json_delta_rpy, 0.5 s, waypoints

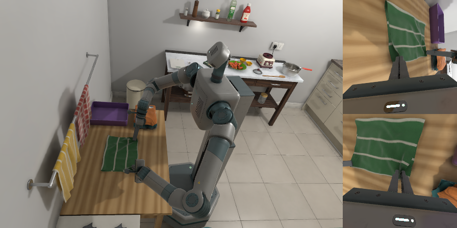R 481 -119 36, 23 28 -93, -10 -95 -31, 10. L 512 125 33, 13 -71 -69, -7 -70 71, 2. Base. Camera 639 980 1238, -26 -72 -65, -96 23 13

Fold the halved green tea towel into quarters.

{"right": {"position": {"x": -0.5, "y": -4.3, "z": -4.5}, "rotation": {"roll": -3.1, "pitch": -0.1, "yaw": 0.0}, "grip": 0.17}, "left": {"position": {"x": 0.0, "y": -0.1, "z": 0.0}, "rotation": {"roll": -0.1, "pitch": 0.0, "yaw": 0.0}, "grip": 0.00}, "base": {"forward": -0.2, "left": -0.5, "turn_left": 0.0}}
